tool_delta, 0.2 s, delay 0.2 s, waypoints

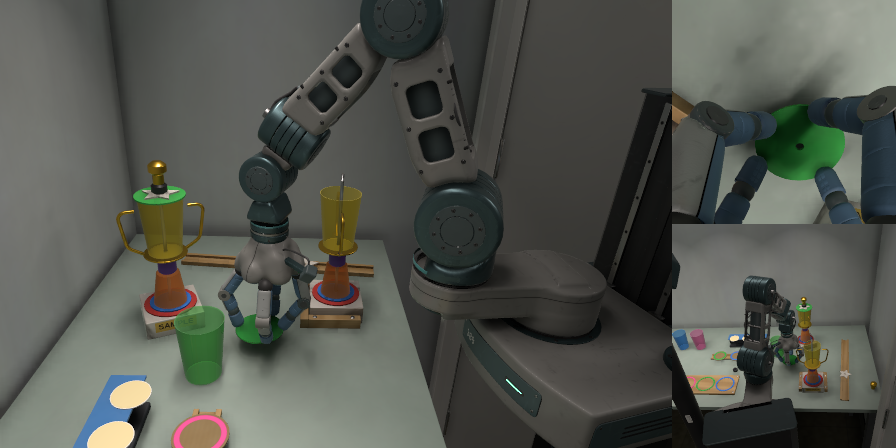R -86 498 688, 0 100 0, -100 0 3, 58, tips 0 -22 157, 40 0 156, 0 54 158, -35 0 156. Base. Camera 553, 2 41 91, 100 -5 0

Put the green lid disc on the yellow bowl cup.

R497501462499500499485t500508497i494500498m500484498r508500498
